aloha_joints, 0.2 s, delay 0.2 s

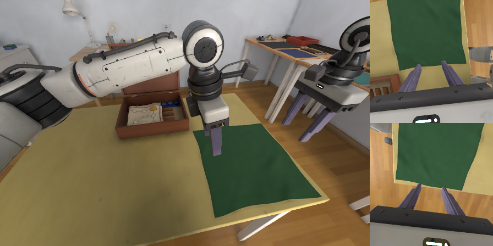R joints 112 60 -102 95 -79 96 -66, 469 -351 122, 1 0 -100, 98 18 1, 64. L joints 93 7 -76 90 92 -93 3, 420 -80 122, 4 -20 -98, -99 -17 0, 64. Torso joints 216. Base. Head 0 42. Camera 154 0 432, 74 0 -67, 0 -100 0
[1.617, 0.121, -1.324, 1.570, 1.604, -1.615, 0.059, 0.50, 1.963, 1.053, -1.780, 1.654, -1.371, 1.680, -1.156, 0.50, 0.216, 0.000, 0.000, 0.000, -0.001, 0.731]

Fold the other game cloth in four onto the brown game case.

[1.610, 0.116, -1.331, 1.566, 1.597, -1.611, 0.058, 0.47, 1.954, 1.056, -1.783, 1.658, -1.377, 1.670, -1.155, 0.47, 0.216, 0.000, 0.000, 0.000, -0.001, 0.731]
